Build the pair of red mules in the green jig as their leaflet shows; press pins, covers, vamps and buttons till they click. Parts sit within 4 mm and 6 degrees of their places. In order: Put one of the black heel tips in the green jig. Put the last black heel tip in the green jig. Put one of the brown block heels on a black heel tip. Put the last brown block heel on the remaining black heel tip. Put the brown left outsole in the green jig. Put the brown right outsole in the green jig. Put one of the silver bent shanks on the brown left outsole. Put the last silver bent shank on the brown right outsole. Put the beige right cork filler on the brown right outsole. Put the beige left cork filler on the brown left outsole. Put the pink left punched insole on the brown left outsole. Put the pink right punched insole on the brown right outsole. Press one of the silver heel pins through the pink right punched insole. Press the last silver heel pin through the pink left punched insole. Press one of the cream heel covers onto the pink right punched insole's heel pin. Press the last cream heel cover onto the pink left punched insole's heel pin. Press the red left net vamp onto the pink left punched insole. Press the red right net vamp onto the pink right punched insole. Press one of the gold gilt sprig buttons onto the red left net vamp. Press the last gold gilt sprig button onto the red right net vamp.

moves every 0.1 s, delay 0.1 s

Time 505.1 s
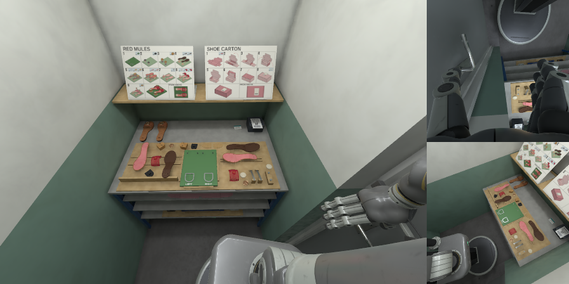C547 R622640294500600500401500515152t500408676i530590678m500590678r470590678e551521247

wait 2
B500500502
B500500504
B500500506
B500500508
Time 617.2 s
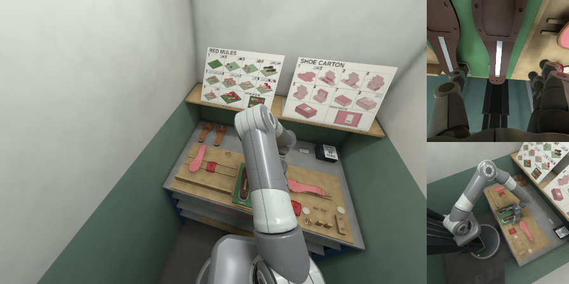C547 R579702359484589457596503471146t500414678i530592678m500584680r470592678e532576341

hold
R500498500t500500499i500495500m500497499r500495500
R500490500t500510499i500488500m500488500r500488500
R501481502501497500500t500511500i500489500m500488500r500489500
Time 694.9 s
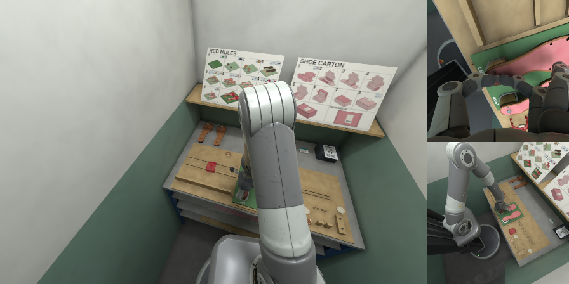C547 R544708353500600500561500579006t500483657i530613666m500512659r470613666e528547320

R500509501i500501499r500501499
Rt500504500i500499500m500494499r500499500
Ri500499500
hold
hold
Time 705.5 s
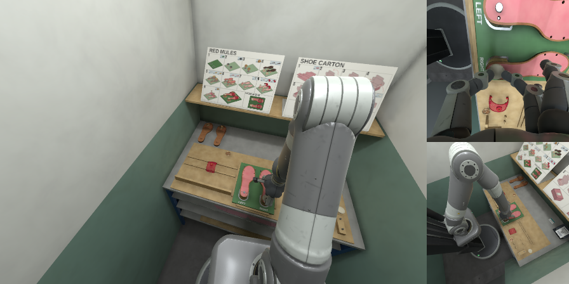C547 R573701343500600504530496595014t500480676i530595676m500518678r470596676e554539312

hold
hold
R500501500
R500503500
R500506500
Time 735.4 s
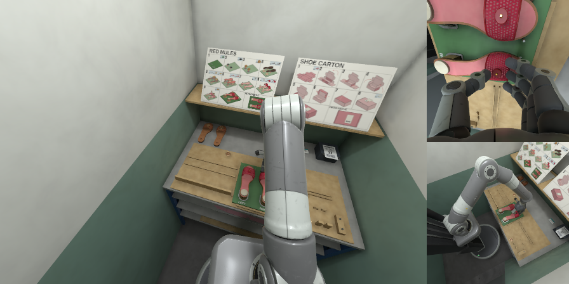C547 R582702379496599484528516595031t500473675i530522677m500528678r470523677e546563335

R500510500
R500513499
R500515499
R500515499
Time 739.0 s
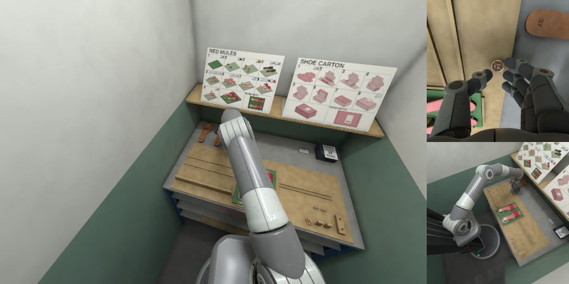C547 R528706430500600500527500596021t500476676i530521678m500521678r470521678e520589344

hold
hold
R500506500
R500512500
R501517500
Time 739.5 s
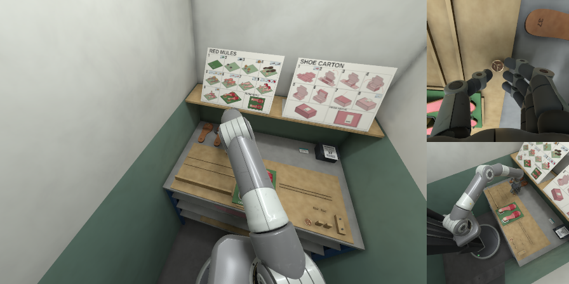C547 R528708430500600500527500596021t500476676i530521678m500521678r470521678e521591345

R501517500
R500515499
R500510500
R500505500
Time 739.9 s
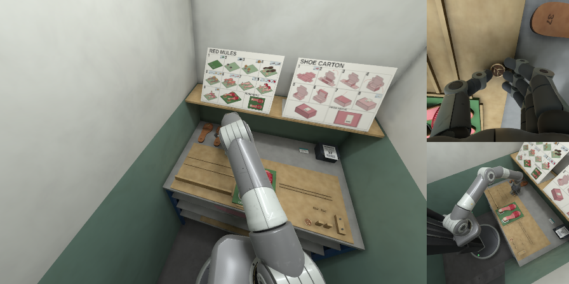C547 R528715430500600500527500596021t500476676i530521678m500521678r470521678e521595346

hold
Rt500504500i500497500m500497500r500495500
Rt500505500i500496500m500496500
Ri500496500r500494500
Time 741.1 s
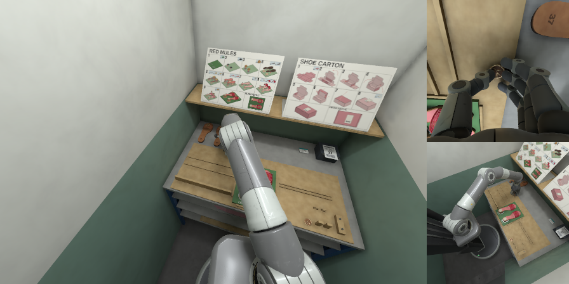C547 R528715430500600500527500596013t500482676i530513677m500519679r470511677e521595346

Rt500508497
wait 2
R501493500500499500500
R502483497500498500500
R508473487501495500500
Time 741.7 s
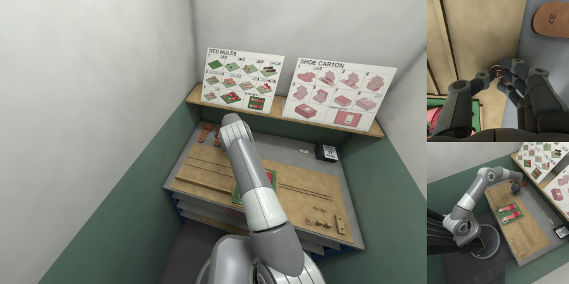C547 R528713430500600500526500597013t500484675i530512677m500520679r470509677e521592345

R516469475501490500500
R524473464501485500500
R530481457500481499500
R531485453500480499500e517456478
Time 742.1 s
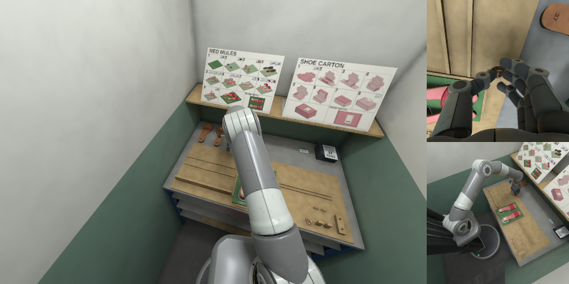C547 R537701417500600502508498600013t500484675i530512677m500520679r470509677e526570337

R531485453501480500500e520459477
R530485454500481500500
R529487457500482500500
R524493464500484500500
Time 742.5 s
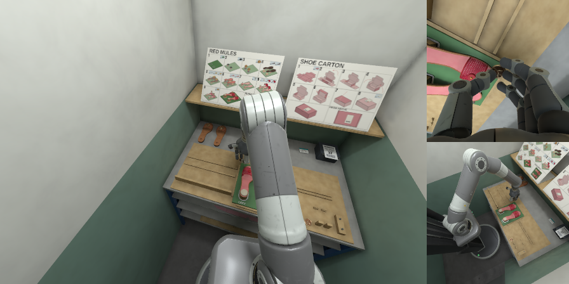C547 R548695399500600504481496598013t500484675i530512677m500520679r470509677e533556329

R519499472500488500500
R512506483499493500500
R505510492499497500500
R502507498
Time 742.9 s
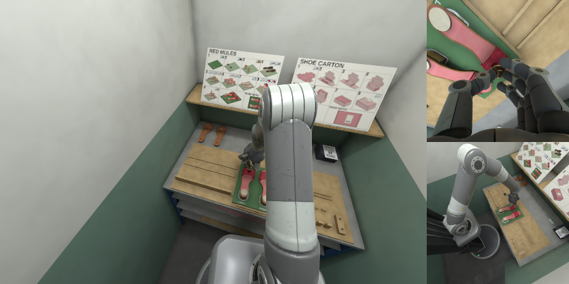C547 R557695386499600505462495593013t500484675i530512677m500520679r470509677e541549324

hold
hold
hold
R499505500
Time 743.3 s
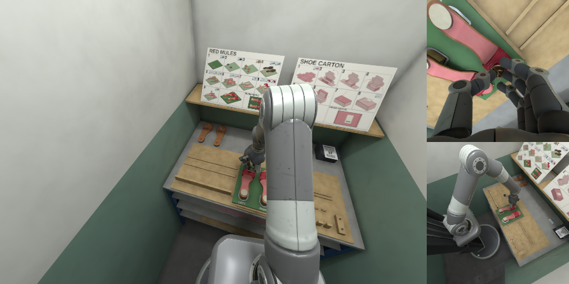C547 R557696386499600504462495592013t500484675i530512677m500520679r470509677e542550324

R499509500500499500500
R499508500
R500506500
hold
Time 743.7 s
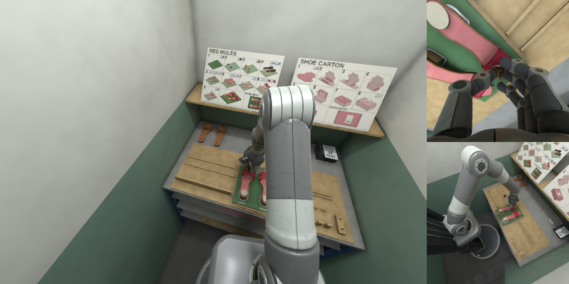C547 R557699386499600505461495592013t500484675i530512677m500520679r470509677e542551326

hold
R499501500
R499498500
R499494500
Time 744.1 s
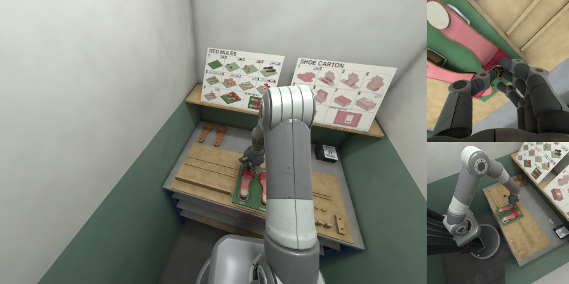C547 R557699386499600504461495592013t500485675i530512677m500521679r470509677e542551325

R500492500
hold
hold
R500500500
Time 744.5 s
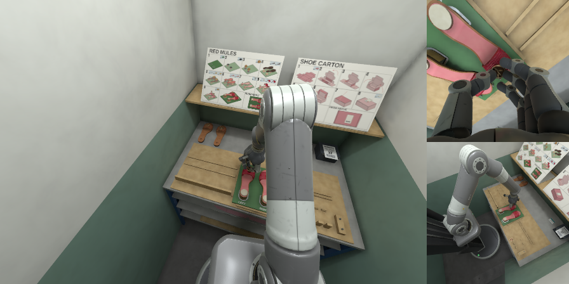C547 R557697386499600504461495592013t500485675i530512677m500521679r470509677e542550324

hold
hold
hold
R500504500500500498500
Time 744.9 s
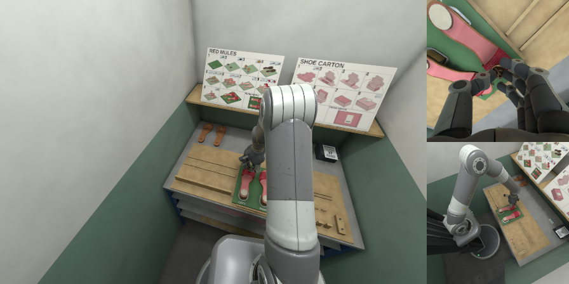C547 R557697386499600504461495592013t500485675i530512677m500521679r470509677e542550324

R500508499500500497500
R499508499
R500506499
R500503500
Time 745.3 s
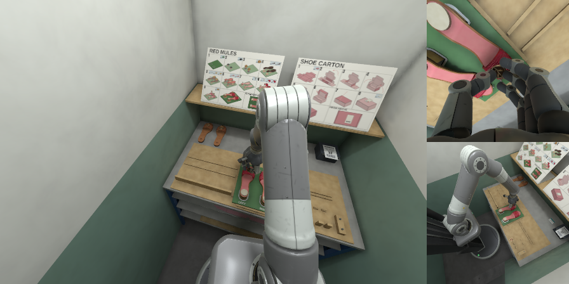C547 R557699386501600504461496592013t500485675i530512677m500521679r470509677e540551325

hold
hold
R500504500
R500507500
R500510500
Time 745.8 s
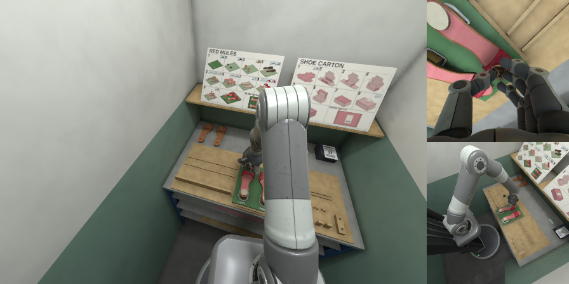C547 R557700386501600505461496592013t500485675i530512677m500521679r470509677e540552326

R500512500
R500514499
R500515499
R500516499
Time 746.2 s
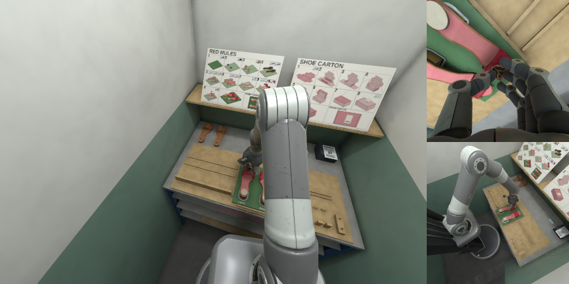C547 R557700387501600505461496592013t500485674i530512677m500521678r470509677e540552327

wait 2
R500501501t500504499i500501500m500493499r500501500
R500501500t500498500i500505500m500497499r500506500
Rt500492501i500510501m500501499r500512501
Rt500490501i500510501m500503499r500513501
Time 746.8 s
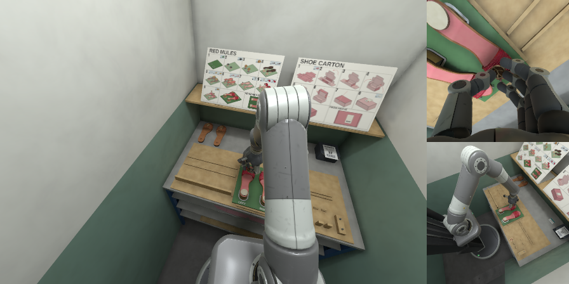C547 R557700386501600505461496592013t500484675i530513677m500520678r470511677e540551325

Rt500490502i500507501m500504500r500509501
Rt500490502
Rt500490502
Rt500491502
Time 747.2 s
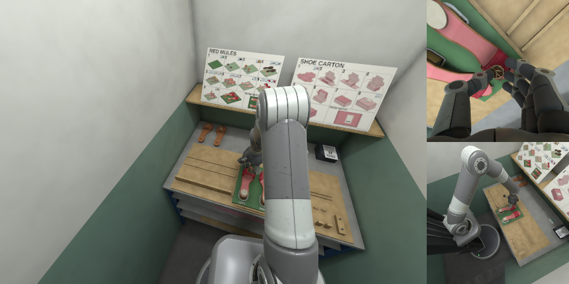C547 R557700386501600504461497592024t500476675i530523678m500524678r470523678e540552326

Rt500494501
Rt500501500
R500495499t500503499
R501486499t500504499
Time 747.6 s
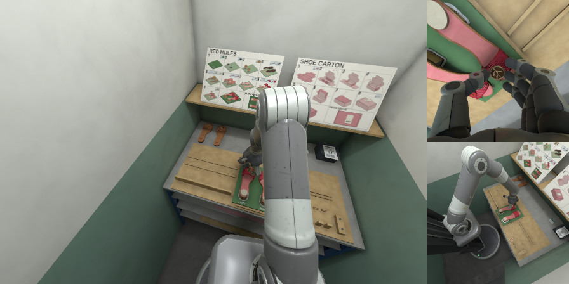C547 R557700385501600504461497592030t500471676i530523678m500524678r470523678e540551325

R508480492500501500500t500501499
R521480479499502500500t500506498i500497499m500497499r500497499
R532487468499502500500t500502500i500498500m500498500r500498500
R539498461499503501500t500505499i500497500m500498500r500497500
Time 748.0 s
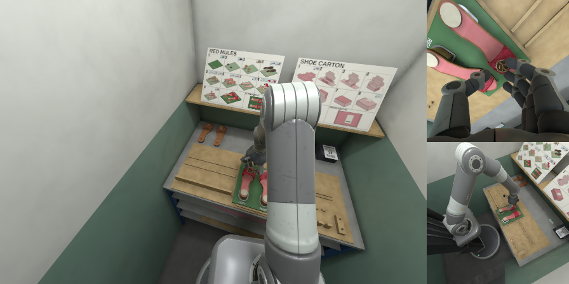C547 R563692379502600504463497593024t500475675i530522678m500523677r470522677e544544318

R542505458499503501500t500513496i500493498m500493498r500493498
R542507459499503500500t500501500i500499500m500499500r500499500
R542506458499503500500t500506498i500496499m500496499r500497499
R542506458499503500500t500494503i500504502m500503502r500504502
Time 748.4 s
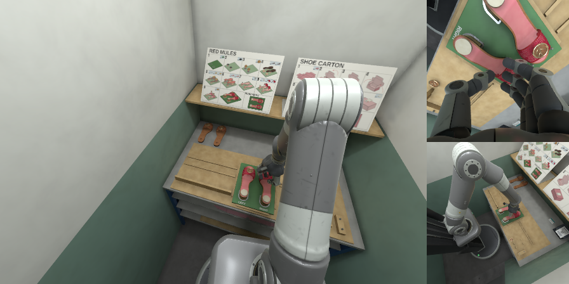C547 R582694361501600503467497594014t500481673i530518677m500519677r470518677e557541312

R543506458499503500500i500504501
R542507458498503500500m500503501r500503501
R542506458498503500500
R542506458499503500500e529501488
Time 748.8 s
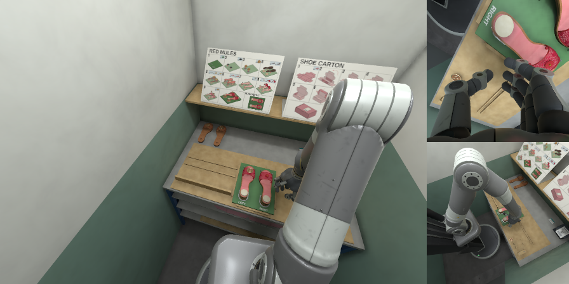C547 R601697342501600502472499596021t500477676i530522678m500521678r470521678e571540307

R541506458499503500500e529502487
R540507460499503500500e529504487
R535510465499503500500
R528513473
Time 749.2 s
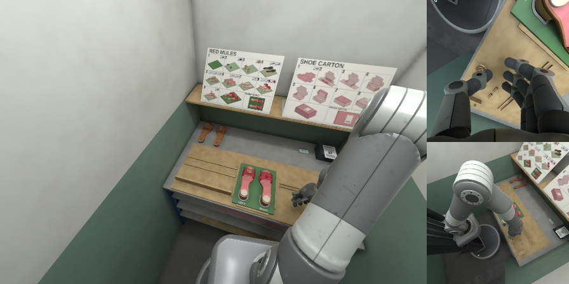C547 R619700324500600501476499597022t500476676i530522678m500522678r470521678e585542301

R518515483500502500500
R509515491
R503511496
hold
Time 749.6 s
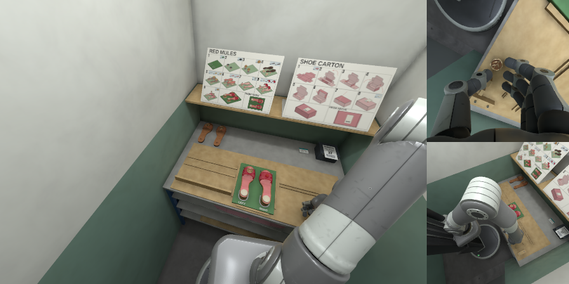C547 R626706317499600501478499598022t500476676i530522678m500522678r470521678e592546300

hold
hold
hold
R499506500
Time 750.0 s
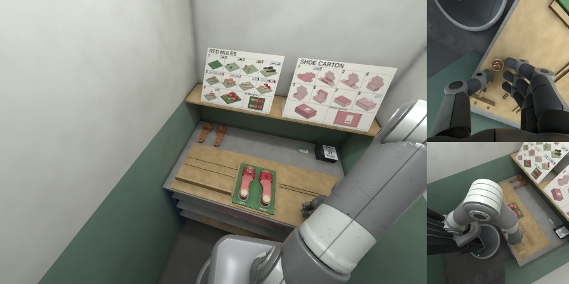C547 R626707317500600501478499598022t500476676i530522678m500522678r470521678e592546300

R499512500
R499517500
R499518500
R499514500
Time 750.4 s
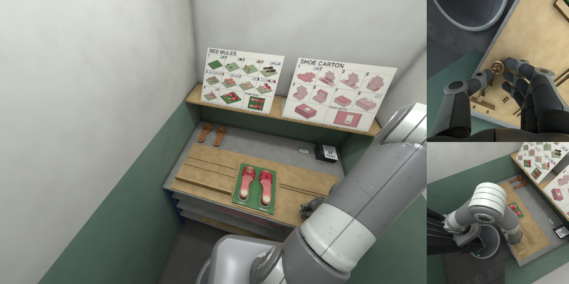C547 R625713317500600500478500598022t500476676i530522678m500522678r470521678e597551302

R500509500
R500504500
hold
R500501500
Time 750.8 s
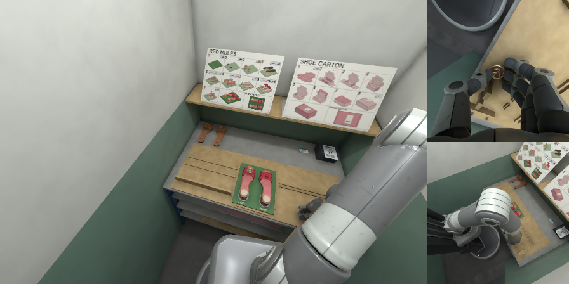C547 R625716317500600500478500598022t500476676i530522678m500522678r470521678e598553303

Rt500504500i500496500r500496500
Rt500505500i500495500r500495500
Ri500495500r500495500
Rt500505500i500495500r500495500
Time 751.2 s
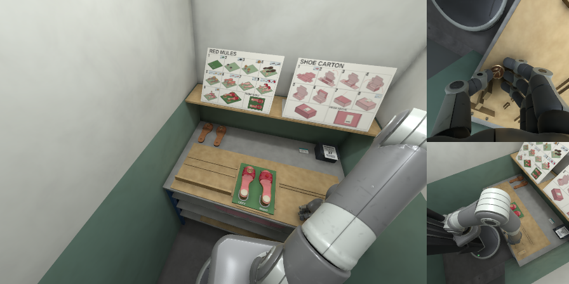C547 R625716317500600500478500598021t500478676i530518678m500522678r470517678e598553303

Rt500506500i500495500r500495500
hold
Rt500502499i500500499r500499500
Rt500503498i500499499m500498499r500499499
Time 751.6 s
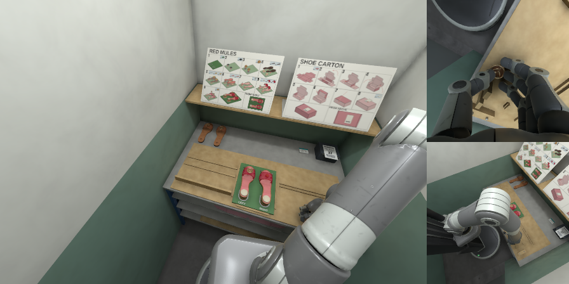C547 R626715317500600500478500598017t500482676i530513678m500522678r470513678e598552303

hold
Rt500504498m500497499
Ri500499500
Rt500505499m500497500r500499500
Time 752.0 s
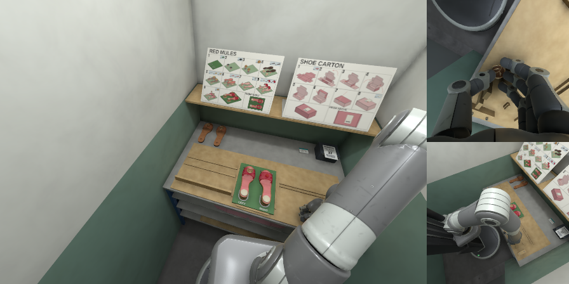C547 R625716317500600500478500598015t500483675i530513677m500521677r470512677e598553303

Rt500505498i500499499
R499500500t500506497i500498499r500498499
R499493500
R498483503499498500500m500496499
R491474512500490500500t500505499
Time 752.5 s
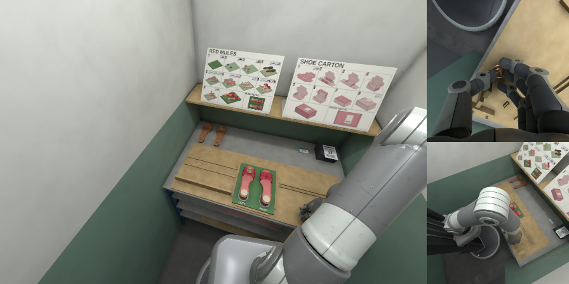C547 R625712318500600500477500597014t500485674i530511676m500523679r470510676e595550302

R483472524500482500500
R476478534500475500500
R471486542500470501500
R470489545500467501500
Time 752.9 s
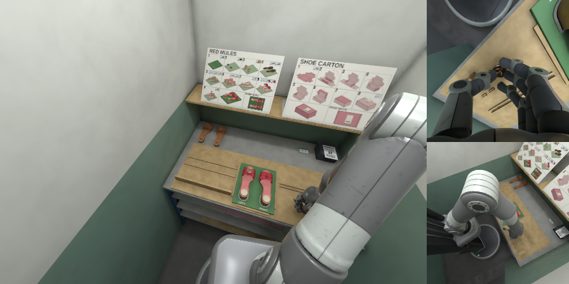C547 R615702332500600501444499583014t500486675i530511676m500523679r470510676e584544304

R470489545501467501500
R469489545501467501500
R469489544500467501500e484501511
R469489545500467501500
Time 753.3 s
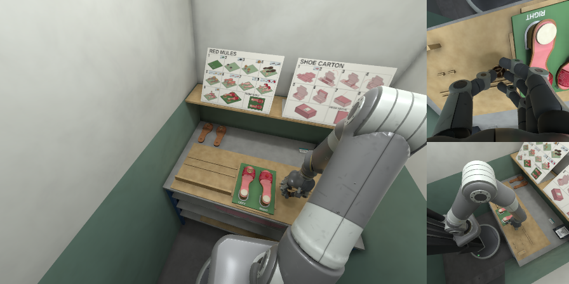C547 R603698349498600500413498549014t500486675i530511676m500523679r470510676e579543307

R469489545501468501500
R471490543501469501500
R473492539500471501500
R477499533500476501500
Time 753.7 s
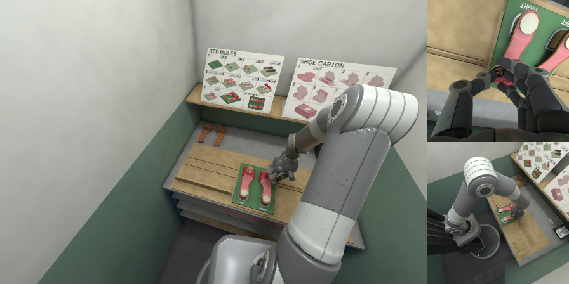C547 R589693369497600499400497502014t500486675i530511676m500523679r470510676e574545312

R483505526500482501500
R490510515500489501500
R496511506501496500500
R499507501
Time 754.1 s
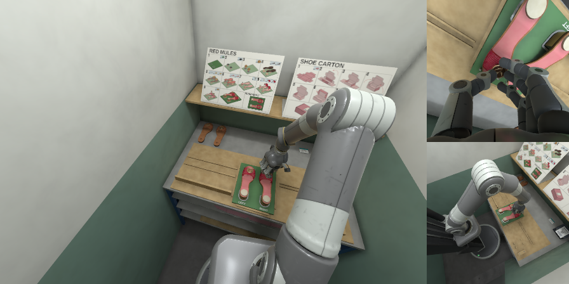C547 R583696378497600498403496478014t500486675i530511676m500523679r470510676e574550318

hold
hold
R501504500
R502508500
